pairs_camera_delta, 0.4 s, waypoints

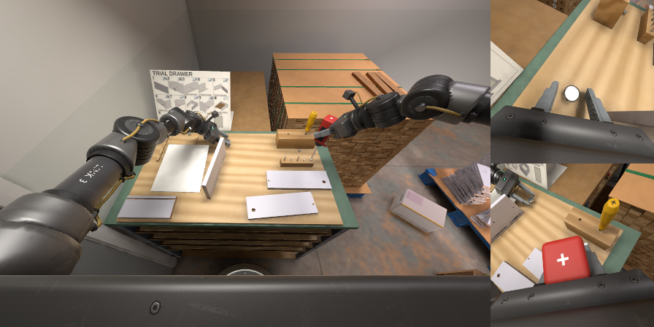R 294 -122 634, -45 11 89, 72 -55 43, 42. L -95 -122 848, 69 29 66, 26 76 -60, 52. Base. Head 0 52. Camera 1515, 0 -61 -79

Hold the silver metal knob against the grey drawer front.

R: position x=+0 y=+1 z=+1 rotation rx=-0.1 ry=+0.1 rz=-0.1 grip=-10 | L: position x=-1 y=+4 z=+6 rotation rx=+0.0 ry=-0.1 rz=+0.0 | base forward=+0 left=+0 turn_left=+0.0
